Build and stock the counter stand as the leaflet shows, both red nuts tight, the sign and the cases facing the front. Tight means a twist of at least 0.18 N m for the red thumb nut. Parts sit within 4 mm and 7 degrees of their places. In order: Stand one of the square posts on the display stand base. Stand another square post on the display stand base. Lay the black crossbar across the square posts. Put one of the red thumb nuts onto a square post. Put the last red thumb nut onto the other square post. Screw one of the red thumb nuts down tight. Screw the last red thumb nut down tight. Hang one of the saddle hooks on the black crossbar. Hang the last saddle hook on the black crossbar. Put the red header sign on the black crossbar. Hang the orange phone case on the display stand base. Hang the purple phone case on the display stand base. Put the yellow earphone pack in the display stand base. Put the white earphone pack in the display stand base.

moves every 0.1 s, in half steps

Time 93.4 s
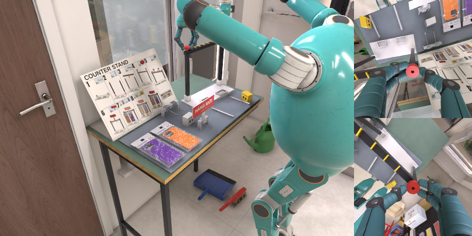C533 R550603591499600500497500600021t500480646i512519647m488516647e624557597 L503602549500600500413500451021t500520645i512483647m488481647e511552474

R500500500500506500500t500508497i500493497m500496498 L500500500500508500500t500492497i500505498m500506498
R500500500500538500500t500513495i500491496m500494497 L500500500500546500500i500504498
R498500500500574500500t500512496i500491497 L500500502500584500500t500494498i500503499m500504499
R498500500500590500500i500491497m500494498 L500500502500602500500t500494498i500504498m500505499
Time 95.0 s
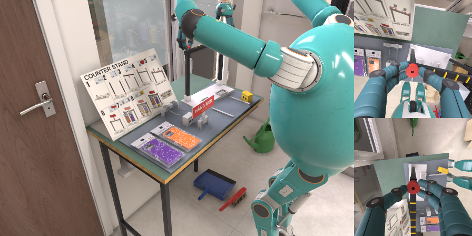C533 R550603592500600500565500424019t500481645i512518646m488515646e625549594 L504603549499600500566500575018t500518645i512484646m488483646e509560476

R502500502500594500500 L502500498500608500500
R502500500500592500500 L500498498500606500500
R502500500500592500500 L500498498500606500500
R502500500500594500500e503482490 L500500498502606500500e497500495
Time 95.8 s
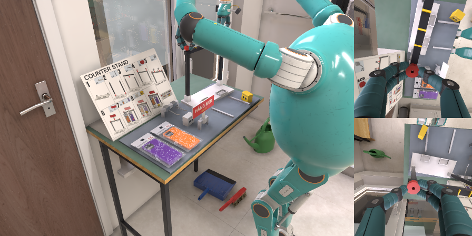C533 R551603592500600499437499423019t500481645i512518646m488515646e626543591 L504603549500600501573501432018t500518645i512484646m488483646e508562476

R500500500500586500500t500499500i500501500m500501500 L500500498500598502500t500501500i500499500m500499500
R500500498500554500500t500498500i500502500m500502500 L500498500500562502500t500502500i500498500m500498500
R500500498500520500500t500497500i500503500m500503500 L500500500500524500500t500503500i500497500m500497500
R500500500m500503500 L500500500t500503500
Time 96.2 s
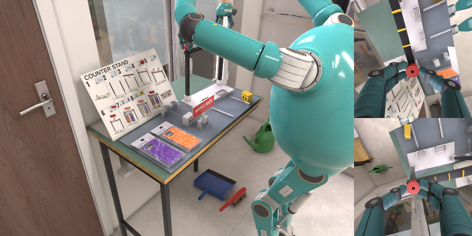C533 R551603592500600500415500448024t500478645i512520647m488518646e626542590 L504603549500600501542501409023t500521645i512481646m488480646e508563476

Rt500498500i500502500 Lm500498500
Rt500499500m500503500 Lt500501500i500498500
R500500500500490500500i500501500m500503500 L500500500500488500500i500498500m500499500
R500500500500458500500 L500500500500450500500i500498500m500499500
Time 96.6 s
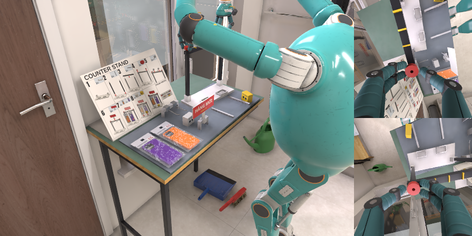C533 R551603592500600500419500442027t500477645i512522647m488521646e626542590 L504603549500600501550501413027t500523645i512479646m488479646e508563476

R500500502500424500500e500504502 L502498502500414500500t500501500
R500500502500410500500 L502498502500398498500i500499500m500499500
R500498502500408500500 L502500500500394498500
R500502502500408500500 L500502500500394500500
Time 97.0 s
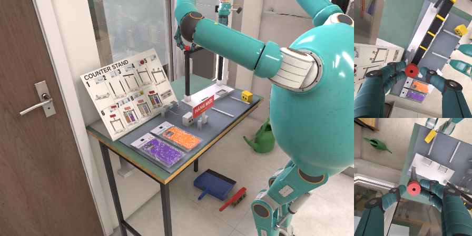C533 R551603592500600499472499404028t500477645i512522647m488522646e625544591 L504603549500600501596500472029t500524645i512478646m488478646e508562476

R498500500502408500500 L500500502500394500500
R500500500502408500500 L500500502500394498500
R498500500500406500500 L500500502500394498500
R498500500500406500500 L500500502500394500500
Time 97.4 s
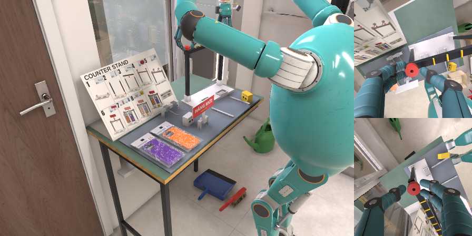C533 R550603592500600500532500405028t500477645i512522647m488522646e625547593 L504603549500600501592500539029t500524645i512478646m488478646e509561476

R498500500500406500500 L498500502500394500500
R500500500500408500500 L498500502500394498500e504486501
R500500498500408500500 L498498500500392498500
R500500498500408500500e502504502 L498498500500394500500
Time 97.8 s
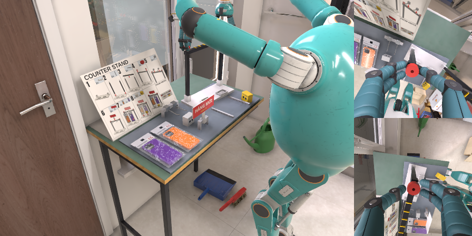C533 R550603592500600500590500456028t500477645i512522647m488522646e625551594 L504602549499600501526499597029t500524645i512478646m488478646e509559476

R500500498500406500500 L500500500500394500500
R500498500500406500500 L500500500500394498500
R500500500500408500500 L498500500500394498500
R500502498500408502500 L498502500498394498500
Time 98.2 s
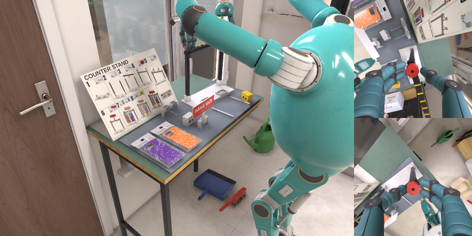C533 R550603592500600500597500524028t500477645i512522647m488522646e625552595 L503603549500600501449499586029t500524645i512478646m488478646e510557475

R500500498500406502500 L498500500498394498500
R502498500500408500500 L500498500500396500500
R502500500502408500500 L500500498500394500500
R502502498500408500500e502504502 L498500498500392498500
